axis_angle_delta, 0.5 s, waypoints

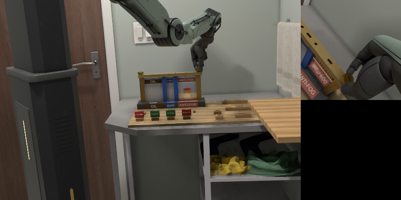R 734 341 198, 1 -1 -100, 33 94 0, 10, tips 20 36 149, 22 75 150, 8 54 84, -13 50 75. Base. Camera -390 -937 444, 53 82 -23, 83 -56 -7

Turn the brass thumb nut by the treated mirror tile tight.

position: -0.1 0.0 0.0; rotation: -0.03 0.99 -0.12 1.0; gripper: 1.6; thumb: -0.5 -0.4 0.0; index: 0.4 0.4 0.0; middle: 0.0 0.0 -0.1; ring: 0.0 0.0 0.0
